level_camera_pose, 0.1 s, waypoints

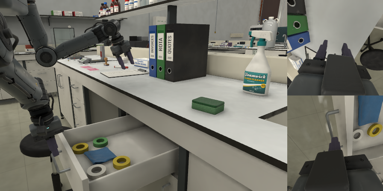R -326 392 644, 13 99 9, 83 -15 53, 0. L -90 142 1116, 33 92 21, -78 39 -49, 49. Base. Camera 505, 0 28 96, 100 2 0
R419598411513599509583485553000 L478536529533592521422539451049 B500500500

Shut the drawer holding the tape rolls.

R419599411512599509583485553000 L478536529532593520422538450049
